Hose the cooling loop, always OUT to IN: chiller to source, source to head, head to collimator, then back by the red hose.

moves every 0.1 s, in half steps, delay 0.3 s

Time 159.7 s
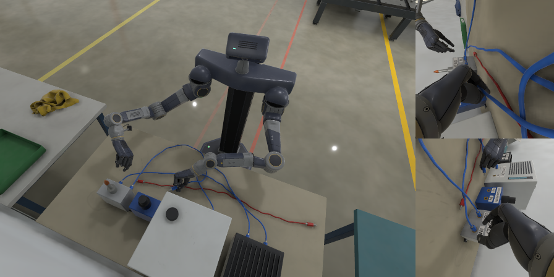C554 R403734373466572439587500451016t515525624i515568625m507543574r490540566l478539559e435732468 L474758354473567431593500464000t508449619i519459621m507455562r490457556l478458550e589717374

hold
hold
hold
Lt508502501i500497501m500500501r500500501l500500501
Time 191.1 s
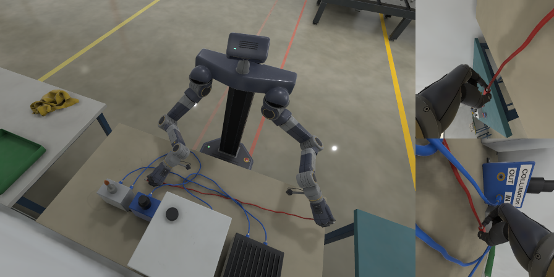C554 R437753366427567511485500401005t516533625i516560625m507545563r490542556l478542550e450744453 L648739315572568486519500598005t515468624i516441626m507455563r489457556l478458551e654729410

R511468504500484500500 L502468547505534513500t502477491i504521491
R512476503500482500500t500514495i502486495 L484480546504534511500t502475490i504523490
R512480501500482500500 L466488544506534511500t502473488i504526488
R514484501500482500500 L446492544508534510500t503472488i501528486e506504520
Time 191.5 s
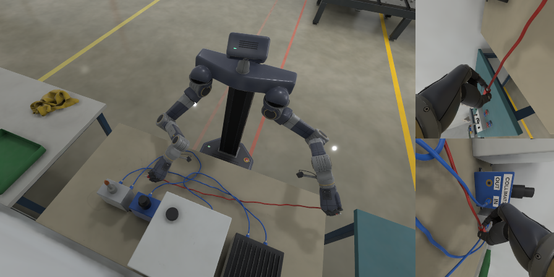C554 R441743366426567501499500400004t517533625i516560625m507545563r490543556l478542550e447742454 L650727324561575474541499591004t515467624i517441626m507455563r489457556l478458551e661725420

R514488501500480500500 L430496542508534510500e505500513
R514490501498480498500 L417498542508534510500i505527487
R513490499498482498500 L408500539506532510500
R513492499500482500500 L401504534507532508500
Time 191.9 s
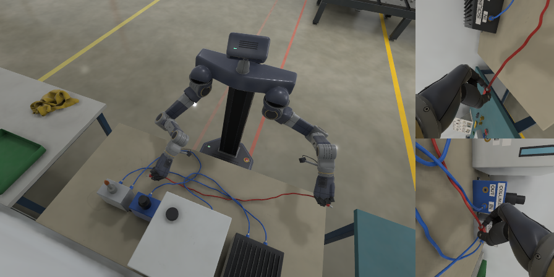C554 R444740365426566490513500401005t516533625i516560625m507545563r490543556l478542550e446741456 L638726332547580463563499577003t515467624i516442625m507455562r489457556l478458551e662727425

R513492499500480500500 L400504528507530506500
R513492497500480500500e490494510 L399504523507528506500e489496467
R513494497500482500500 L400504519505528505500t503479492i503520492e488492463
R513494497500482500500 L399502515503528505500t502487496i501512496r500500499e483494455
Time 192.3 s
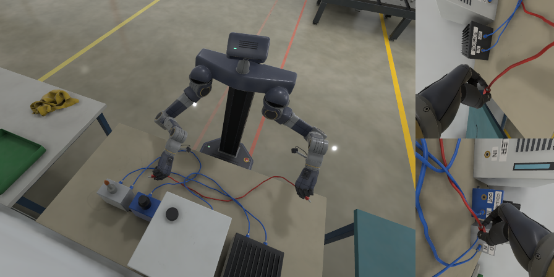C554 R447738364429567479528500404005t516533625i516560625m507545563r490543556l478542550e444741458 L617727339533584457580499560003t515466624i517442625m507455562r489457556l478458551e660728422

R513494497498480498500 L397502511502526502500e476494448
R513494497498480498500 L396502506502526502500e469492442
R513494495500480500500 L397504502502526502500e466490441
R513496495500480500500 L398504500500524502500e462490441
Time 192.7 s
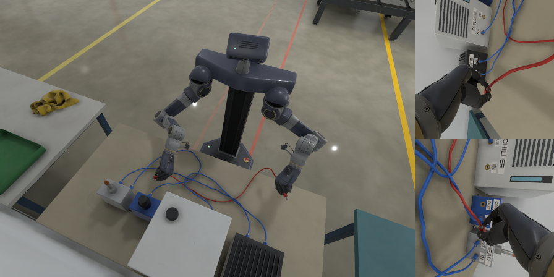C554 R450737362432567469541500409005t516533625i516560625m507545563r490543556l478542550e443741460 L594728342521586454591500542004t515467624i517441626m507455562r490457556l478458551e656727412

R513496495500480500500 L398502498498524500500t503485495i502514495e458488440
R513496495500480500500 L398504498496524501500t503486496i502512496e455490445
R514496493500478500500 L398504497496524501500t502485495i502513495
R514498493500478500500 L400504497494526501500t502482494i503516494
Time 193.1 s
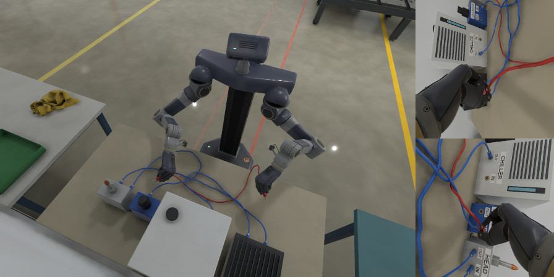C554 R453736360438567459555500416005t516533625i516560625m507545563r490543556l478542550e442740462 L570729342512586451597500523004t515467624i516441626m507455562r490457555l478458551e648724399

R514498491498478500500 L400504497489528502500t501479492i503519492
R513498488498476498500 L400506499485528503500t502476491i504522491
R511498488500476498500 L400508497483528502500t502474489i504524489
R511498488500478500500 L404508498483530502500t503471487i505527487e451502473
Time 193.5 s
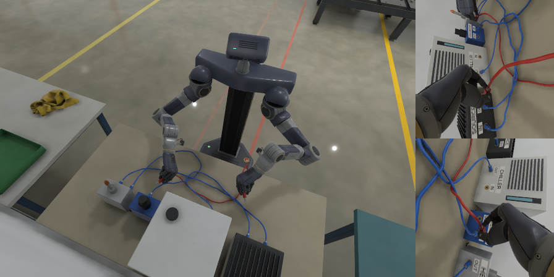C554 R457736358445567449568500427005t516533625i516560625m507545563r490543556l478542550e440739463 L547730341502584446600501504004t516467624i516441625m507455562r490457555l478458551e636723388

R509498488500478500500 L411508497481530504500e454502478
R508500483500474500500 L411510493481528504500t503472488e451506481
R504500480500472500500 L413512487481526504500e447506482
R500500480500476500500t499516495i502485495 L422514483483522504500e452504486
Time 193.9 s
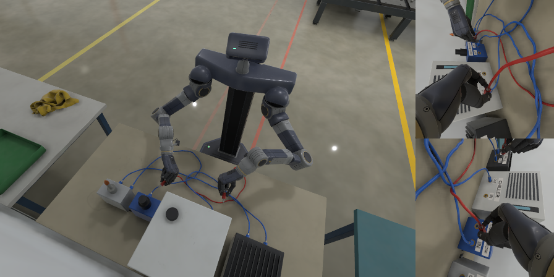C554 R459736354455567441580500440005t516533625i516560625m507545563r490543556l478542550e439737462 L525732339487576437598501481003t516466624i517441626m507455562r490457555l478458551e625723382

R498500479498478500500t500519493i503482493 L439514481489516504500
R498500483498482500500t499514495i502486495 L457512481493510503500
R499500487500486500500 L473510482496506501500
R498500491500492500500 L486506489t503475489i503524489
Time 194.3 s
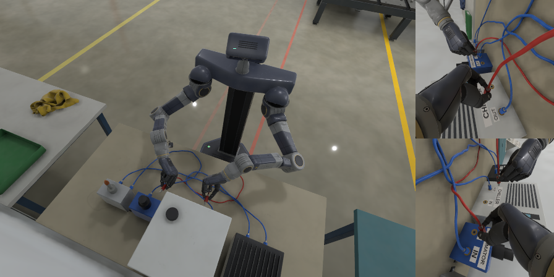C554 R460736349468567433590500456004t516533625i516560625m507545563r490543556l478542550e439734460 L507735336475569432594500465003t516466624i517441625m507455562r490457555l478458551e614724379

R499498496500496500500 L493502494t502483494i501516494
Lt502488496i501512496
L500498500
R502500500
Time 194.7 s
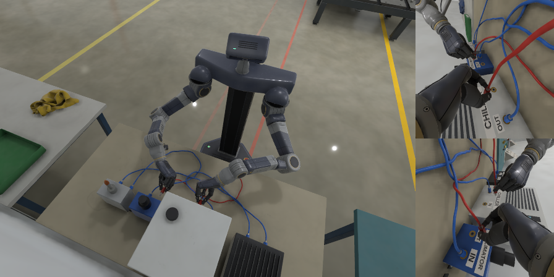C554 R459736346473567431593499463005t516533624i516560625m507545563r490543556l478542550e439733458 L503737332473567431593500463003t516466624i517441626m507455562r490457555l478458551e610724378

hold
hold
hold
hold
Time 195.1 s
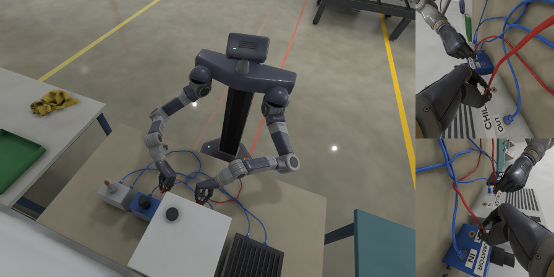C554 R459736346473567431593499463005t516533624i516560625m507545563r490543556l478542550e439733457 L502736332473567431593500463004t517467624i517441626m507455562r490457555l478458551e610724378

hold
L504500501
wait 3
L502498502
hold
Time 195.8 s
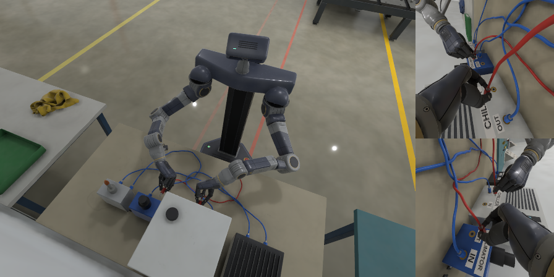C554 R459736346473567431593499463005t516533624i516560625m507545563r490543556l478542550e439733457 L503737332473567431593500463004t517467624i517441626m507455562r490457555l478458551e610724378

R502508500502498500500
R500524500502496500500
R499536496502494498500
R498542491504494499500
R496538489504496499500e506502491
R496528489502496498500
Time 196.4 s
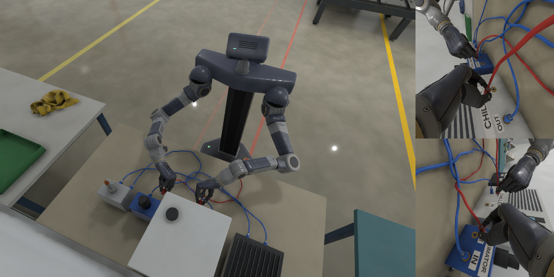C554 R459741346475568431594500466005t516533624i516559625m507545563r490543556l478542550e440735457 L503737332473567431593500463004t517467624i517441626m507455562r490457555l478458551e610724378

R496516489
R498506491
R499500496
hold
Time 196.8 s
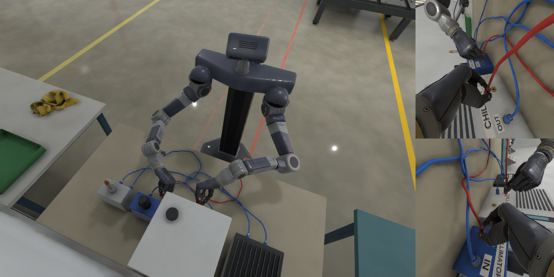C554 R458748343478570432595499468005t516533624i516559625m507545563r490543556l478542550e441735455 L503737332473567431593500463004t517467624i517441626m507455562r490457555l478458551e610724378

hold
hold
hold
hold
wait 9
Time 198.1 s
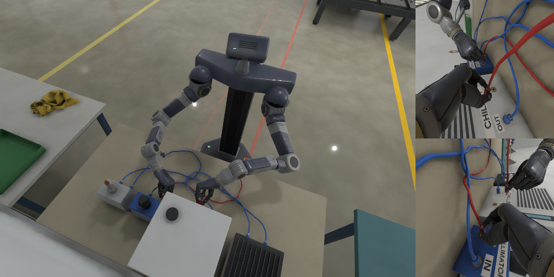C554 R458748342478570432595500468005t516533625i516560625m507545563r490543556l478542550e442735455 L503737332473567431593500463004t517467624i517441626m507455562r490457555l478458551e610724378

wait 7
Rt500515496i502487496
hold
hold
Lt500487496
hold
hold
hold
hold
hold
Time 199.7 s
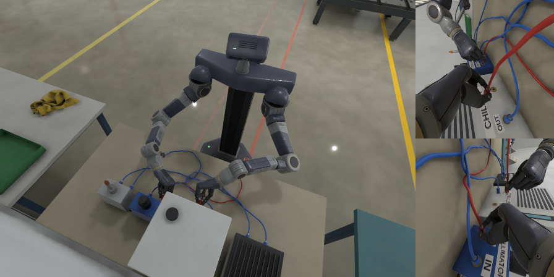C554 R458748342478570432595500468005t516533625i516560625m507545563r490543556l478542550e442735455 L503737332473567431593500463004t516467624i517441626m507455562r490457555l478458551e610724378

hold
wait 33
Lt502487496i501512496
hold
R500498502
